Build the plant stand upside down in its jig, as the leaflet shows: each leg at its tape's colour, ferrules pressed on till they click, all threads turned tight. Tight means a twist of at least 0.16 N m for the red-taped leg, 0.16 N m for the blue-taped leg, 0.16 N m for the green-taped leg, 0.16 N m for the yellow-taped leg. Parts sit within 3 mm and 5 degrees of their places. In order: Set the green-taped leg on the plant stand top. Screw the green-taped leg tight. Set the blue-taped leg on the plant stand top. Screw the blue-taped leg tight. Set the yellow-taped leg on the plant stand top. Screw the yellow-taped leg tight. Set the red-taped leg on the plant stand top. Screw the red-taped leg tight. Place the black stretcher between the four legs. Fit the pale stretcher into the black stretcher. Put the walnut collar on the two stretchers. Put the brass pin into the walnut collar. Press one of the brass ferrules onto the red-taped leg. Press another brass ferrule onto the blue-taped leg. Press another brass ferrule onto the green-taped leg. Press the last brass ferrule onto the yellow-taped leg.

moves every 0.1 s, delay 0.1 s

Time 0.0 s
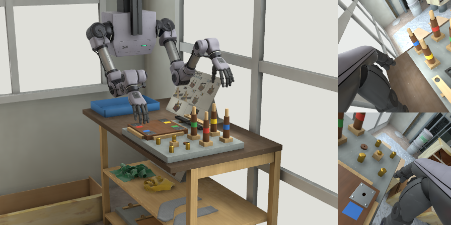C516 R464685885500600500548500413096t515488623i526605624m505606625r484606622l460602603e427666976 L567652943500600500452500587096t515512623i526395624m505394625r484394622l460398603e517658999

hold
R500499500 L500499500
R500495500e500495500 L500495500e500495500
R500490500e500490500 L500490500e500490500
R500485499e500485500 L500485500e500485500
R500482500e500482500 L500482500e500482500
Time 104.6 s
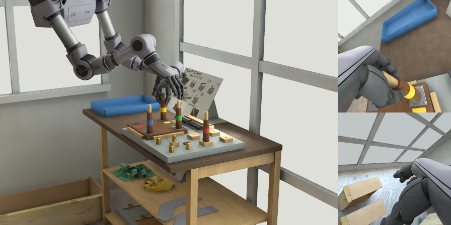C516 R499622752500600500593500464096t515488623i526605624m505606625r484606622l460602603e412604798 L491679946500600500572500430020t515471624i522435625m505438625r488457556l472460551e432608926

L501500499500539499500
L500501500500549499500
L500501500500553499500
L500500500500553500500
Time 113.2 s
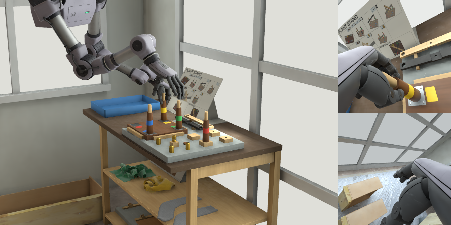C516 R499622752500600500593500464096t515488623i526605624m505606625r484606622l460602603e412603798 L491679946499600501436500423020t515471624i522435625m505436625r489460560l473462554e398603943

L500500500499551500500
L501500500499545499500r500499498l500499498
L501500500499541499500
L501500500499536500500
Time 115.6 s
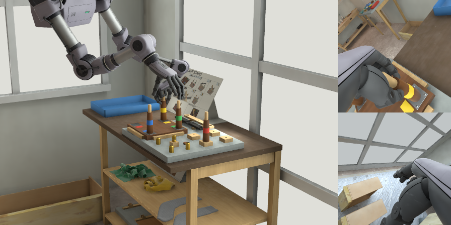C516 R499622752500600500593500464096t515488623i526605624m505606625r484606622l460602603e412604798 L491679946500600500599500510020t515471624i522435625m505436625r488457556l472459551e444601934

hold
L500500499500498500500t500488496i500506498m500505498
L500500499500495500500t500499500i500501500m500501500
L500500499500485500500t500501500i500499500m500499500
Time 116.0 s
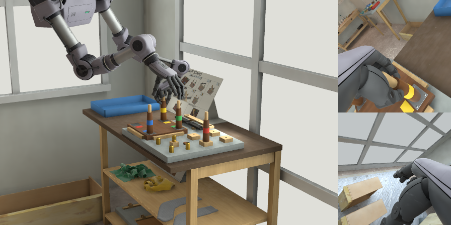C516 R499622752500600500593500464096t515488623i526605624m505606625r484606622l460602603e412604798 L491679946499600500599500511020t515471624i522435625m505436625r488457556l472459551e445601934

L500500499500473500500
L500500500500460499500t500500499i500499500m500499500
L499500500500449499500t500501500m500499500
L499499501499445500500t500504500i500496500m500495500
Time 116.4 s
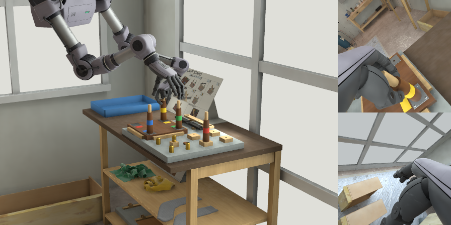C516 R499622752500600500593500464096t515488623i526605624m505606625r484606622l460602603e412604798 L492679946500600501589500546024t515473624i522433626m505435625r488457556l472459551e444598940

L499499501499443500500t501505500m500495500r500502504l500502504
L500499501499444500500m500496500r500501505l501503505
L499499500499445499500t500502500r500501505l501502506
L500499500499444499500r500501506l500501505
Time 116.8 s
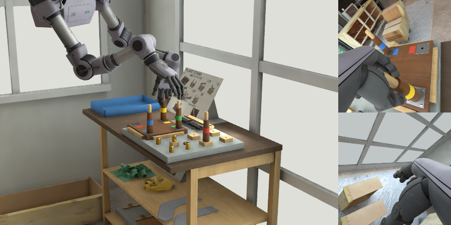C516 R499622752500600500593500464096t515488623i526605624m505606625r484606622l460602603e412604798 L491679946500600501537499593033t515477624i523429626m505430625r488458558l473461553e434590957

L499500500499446499500
L499500501499451499500t500499500r500501504
L498500501499458499500
L499500500500461499500
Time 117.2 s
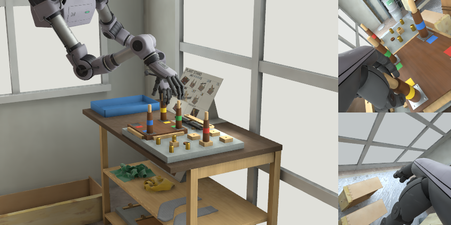C516 R499622752500600500593500464096t515488623i526605624m505606625r484606622l460602603e412604798 L491679946499600501453499588034t515478624i523429626m505429625r489460565l473462559e419581969

L499500499500464499500
L500500499500467498500
L500500499500467498500
L500500498501466498500
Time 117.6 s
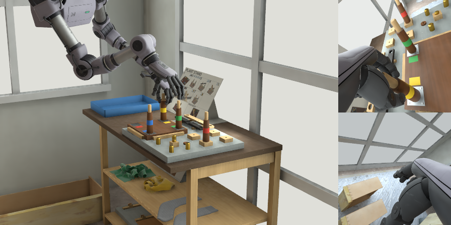C516 R499622752500600500593500464096t515488623i526605624m505606625r484606622l460602603e412604798 L491679946498600500415499552034t515478624i523429626m505429625r489460566l473462559e407583969

L500500499501466499500
L500500499501465499500
L500501500501460499500
L500501500501452499500
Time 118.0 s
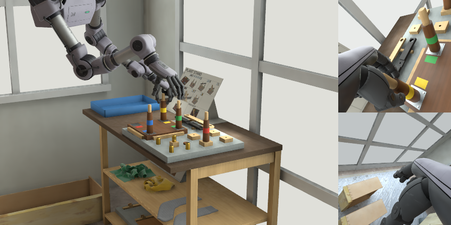C516 R499622752500600500593500464096t515488623i526605624m505606625r484606622l460602603e412604798 L491679946499600500400499504034t515478624i523429626m505429625r489460566l473462559e397591960

L501500500501445499500
L501499499501444499500
L500500500501445500500
L500500500501444501500
